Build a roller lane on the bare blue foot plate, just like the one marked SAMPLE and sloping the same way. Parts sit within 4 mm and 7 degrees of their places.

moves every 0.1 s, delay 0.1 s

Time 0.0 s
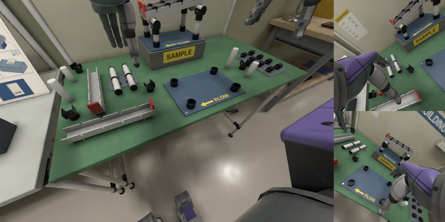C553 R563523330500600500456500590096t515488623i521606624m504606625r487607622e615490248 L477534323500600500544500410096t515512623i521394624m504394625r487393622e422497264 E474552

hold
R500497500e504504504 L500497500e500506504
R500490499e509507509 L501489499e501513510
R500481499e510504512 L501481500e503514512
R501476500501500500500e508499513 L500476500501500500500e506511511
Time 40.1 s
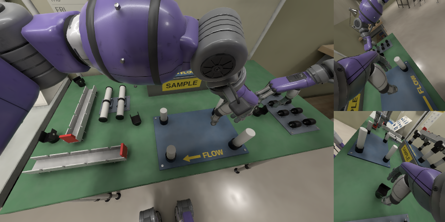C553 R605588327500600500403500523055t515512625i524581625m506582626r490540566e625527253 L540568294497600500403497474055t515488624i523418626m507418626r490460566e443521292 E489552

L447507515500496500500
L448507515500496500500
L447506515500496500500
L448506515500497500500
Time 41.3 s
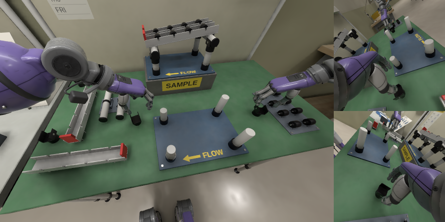C553 R605588327500600500403500523055t515512625i524581625m506582626r490540566e625527253 L474581313500600500409500460055t515488624i523418626m507418626r490460566e391535261 E489552

L490514503e497505495
L497506501
hold
hold
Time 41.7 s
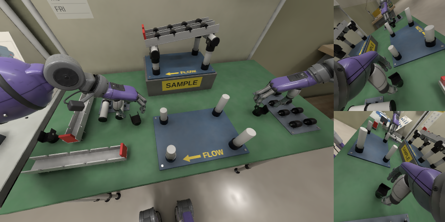C553 R605587326500600500403500523055t515512625i524581625m506582626r490540566e625526253 L468587315500600500409500458055t515488624i523418626m507418626r490460566e389537258 E489552

hold
L500506500t500494500i500505500m500505500
L500513500
L500517500500501500500t500494500i500505500m500506500
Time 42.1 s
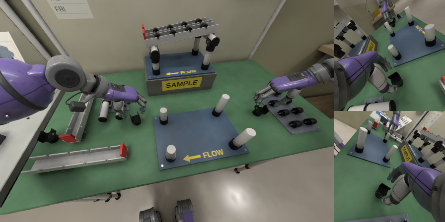C553 R605587326500600500403500523055t515512625i524581625m506582626r490540566e625526253 L468589315500600500409500458050t515485624i523421626m507421626r490460566e389537258 E489552

L500517500t500496500i500505500m500506500
L500515499t500496500i500505500m500506500
L500510500t500496500i500505500m500506500
Lt500496500i500505500m500506500
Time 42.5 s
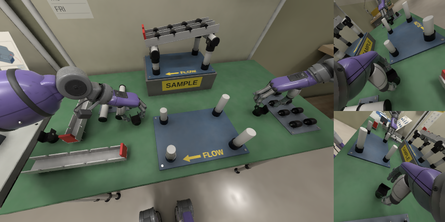C553 R605587326500600500403500523055t515512625i524581625m506582626r490540566e625526253 L468595314500600500409500459037t515480624i523427626m507428626r490460566e390540258 E489552

L500501500t500496500i500506500m500506500
Lt500501500i500503500m500500499
Lt500493498i500503499m499503498r500500499
Lt501485497i499505499m499506498r500500497
